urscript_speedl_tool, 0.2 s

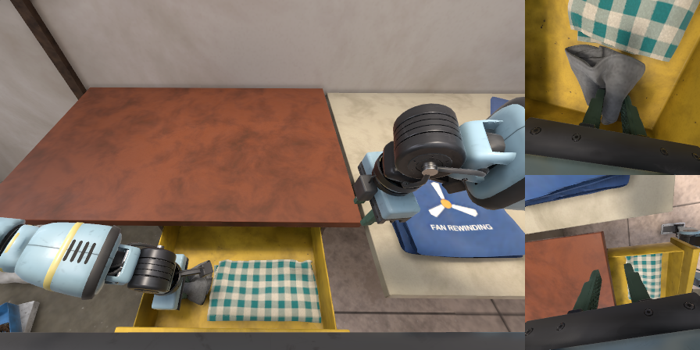R 203 401 246, 0 99 14, 7 14 -99, 36. L -207 657 164, -1 99 10, -1 10 -99, 25. Base. Head 0 50. Camera 1342, 0 77 64, 100 0 0

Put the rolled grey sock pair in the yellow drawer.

speedl(in_tool([0.000, 0.000, 0.000, 0.00, 0.00, 0.00]), a=5) # right
rq_move(171) # right
speedl(in_tool([0.001, 0.014, -0.005, 0.00, 0.00, 0.00]), a=5) # left
rq_move(168) # left
set_base([0.000, 0.000, 0.00])
set_head([0.00, 0.00])
